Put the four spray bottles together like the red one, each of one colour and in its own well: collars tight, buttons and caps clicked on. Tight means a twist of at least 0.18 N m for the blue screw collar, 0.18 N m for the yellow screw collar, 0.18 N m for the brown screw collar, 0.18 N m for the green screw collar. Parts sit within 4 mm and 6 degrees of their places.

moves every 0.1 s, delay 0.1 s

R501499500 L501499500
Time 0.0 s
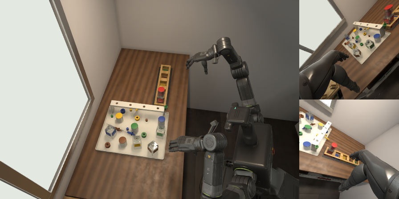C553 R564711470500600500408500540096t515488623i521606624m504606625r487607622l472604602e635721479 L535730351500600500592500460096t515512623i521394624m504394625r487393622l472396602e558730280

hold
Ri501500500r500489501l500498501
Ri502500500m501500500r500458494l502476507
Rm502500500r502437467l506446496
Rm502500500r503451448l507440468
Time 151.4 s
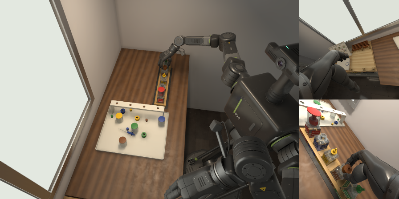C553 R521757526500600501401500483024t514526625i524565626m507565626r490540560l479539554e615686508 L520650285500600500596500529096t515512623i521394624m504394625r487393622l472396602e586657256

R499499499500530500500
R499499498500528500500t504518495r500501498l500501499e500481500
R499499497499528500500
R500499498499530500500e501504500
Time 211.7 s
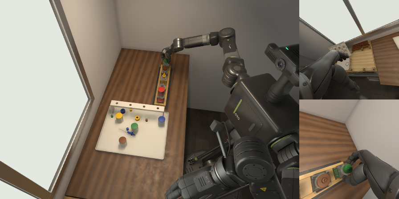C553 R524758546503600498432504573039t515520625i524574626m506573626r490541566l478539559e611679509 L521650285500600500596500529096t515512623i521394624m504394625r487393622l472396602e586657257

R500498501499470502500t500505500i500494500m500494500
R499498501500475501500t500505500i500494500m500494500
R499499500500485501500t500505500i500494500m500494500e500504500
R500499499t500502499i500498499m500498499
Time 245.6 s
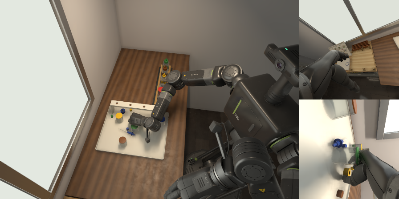C553 R471784426498576565401491507027t515517624i515576625m506543574r490540566l479539560e533721457 L520650284500600500596500529096t515512623i521394624m504394625r487393622l472396602e586657257

hold
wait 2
R500499501
R500499502
hold
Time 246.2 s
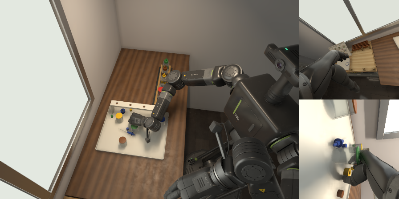C553 R470784426498576565401491507027t515517624i515576625m506543574r490540566l479539560e533721458 L520650284501600500596500529096t515512623i521394624m504394625r487393622l472396602e586657257

hold
hold
R502499501
R503499503
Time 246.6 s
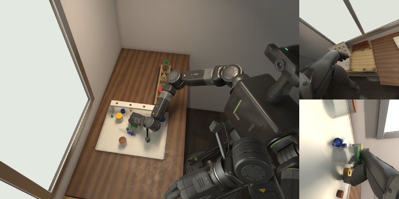C553 R470784427498576565401491507027t515517624i515576625m506543574r490540566l479539560e534721458 L520650284501600500596500529096t515512623i521394624m504394625r487393622l472396602e586657257

R505499506
R505499508t500503500i500497500
R504499507t500505500i500495500
R503500505t500505500i500495500
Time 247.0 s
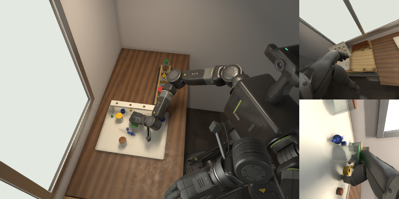C553 R472784429498576565401491507025t515519624i515575625m506543574r490540566l479539560e535720461 L520650284501600500596500529096t515512623i521394624m504394625r487393622l472396602e586657257

R502500502500499499500t500504500i500495500
Rt500504500i500495500
Rt500504500i500495500
Rt500504500i500495500
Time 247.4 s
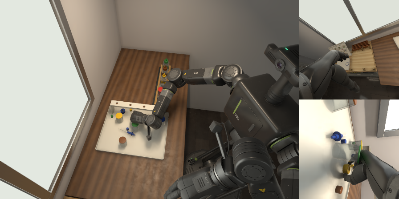C553 R472784430498576565401492506017t515524624i515569626m506543574r490540566l479539560e535720461 L520650284501600500596500529096t515512623i521394624m504394625r487393622l472396602e586657257

Rt500502499i500496499
Rt500509498i501490497m500500498r500500498l500500498
Rt501515496i502485495m500500497r500500497
Rt501517496i502485496m500500497r500500497l501500497
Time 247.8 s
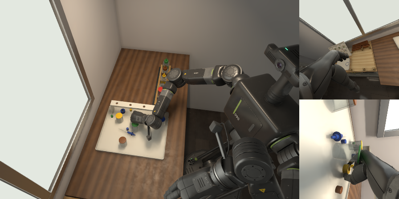C553 R472784430498576565401492506015t515525624i515566625m506543572r490540564l479539558e535720461 L520650284501600500596500529096t515512623i521394624m504394625r487393622l472396602e586657257

R501499500t502518495i502485496m500500497r500500497
R500498498m500500497r500500497l501501497
R499497496t502516496m500500497r500500497
R498492494m500500497r500500497l500500498
